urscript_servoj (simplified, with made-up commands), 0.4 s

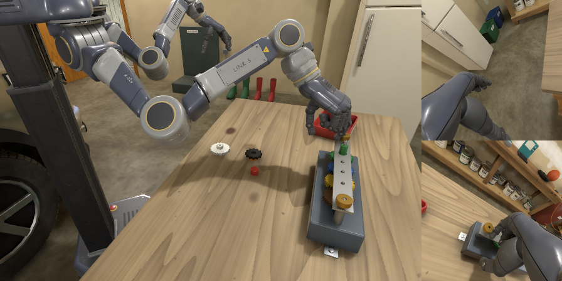R joints 55 67 -51 70 24 -87 44, 580 -513 115, 1 -1 -100, 63 -78 2, 26, tips 15 17 124, 15 73 125, 7 44 74, -10 41 66, -22 39 60. L joints -47 69 51 99 -49 -98 -28, 541 134 187, 0 0 -100, -100 0 0, 96, tips 15 12 123, 21 -106 124, 4 -106 125, -13 -107 122, -28 -104 102. Torso joints 535. Base. Camera 174 -912 429, 25 81 -53, 95 -32 -5
right: servoj([0.9577, 1.1696, -0.8947, 1.2279, 0.4169, -1.5272, 0.7720])
right: rq_move(185)
right: set_thumb([0.015, 0.017, 0.124])
right: set_index([0.015, 0.073, 0.125])
right: set_middle([0.007, 0.044, 0.074])
right: set_ring([-0.010, 0.041, 0.066])
right: set_little([-0.022, 0.039, 0.060])
left: servoj([-0.8214, 1.2093, 0.8835, 1.7266, -0.8531, -1.7151, -0.4890])
left: rq_move(0)
left: set_thumb([0.015, 0.012, 0.123])
left: set_index([0.021, -0.106, 0.124])
left: set_middle([0.004, -0.106, 0.125])
left: set_ring([-0.013, -0.107, 0.122])
left: set_little([-0.028, -0.104, 0.102])
set_torso([0.535])
set_base([0.000, 0.000, 0.0000])

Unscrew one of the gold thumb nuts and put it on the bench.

right: servoj([0.9022, 1.2193, -0.9020, 1.1099, 0.4349, -1.4782, 0.7738])
right: rq_move(189)
right: set_thumb([0.015, 0.021, 0.124])
right: set_middle([0.007, 0.043, 0.073])
right: set_little([-0.021, 0.039, 0.060])
left: servoj([-0.8190, 1.2098, 0.8846, 1.7275, -0.8517, -1.7160, -0.4918])
set_base([0.000, 0.000, -0.0003])
